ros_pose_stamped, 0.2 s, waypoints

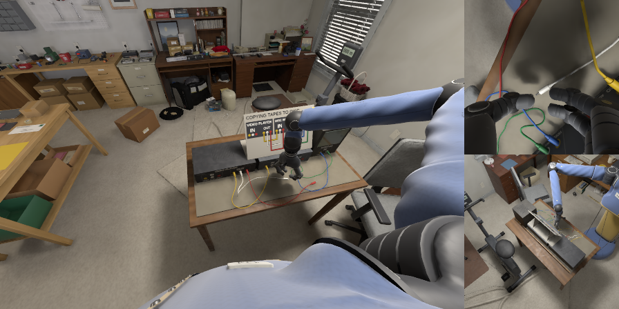R 553 -448 59, -8 -14 -99, 85 51 -14, 22, tips 0 -23 159, 15 22 160, -15 22 161. Base. Camera 132 -26 809, 65 -15 -75, -23 -97 0
pose: {position: {x: 0.5529, y: -0.4483, z: 0.0585}, orientation: {x: -0.488, y: -0.869, z: 0.081, w: 0.000}}
gripper: {position: 0.0222}
thumb: {thumb_x: 0.0000, thumb_y: -0.0231, thumb_z: 0.1587}
index: {index_x: 0.0152, index_y: 0.0216, index_z: 0.1601}
middle: {middle_x: -0.0152, middle_y: 0.0215, middle_z: 0.1606}
base: {forward: 0.0000, left: 0.0000, turn_left: 0.000}

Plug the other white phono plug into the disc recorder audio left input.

pose: {position: {x: 0.5537, y: -0.4431, z: 0.0586}, orientation: {x: -0.591, y: -0.804, z: 0.064, w: -0.012}}
gripper: {position: 0.0229}
thumb: {thumb_x: 0.0000, thumb_y: -0.0237, thumb_z: 0.1582}
index: {index_x: 0.0152, index_y: 0.0225, index_z: 0.1605}
middle: {middle_x: -0.0152, middle_y: 0.0219, middle_z: 0.1603}
base: {forward: 0.0000, left: -0.0001, turn_left: -0.001}
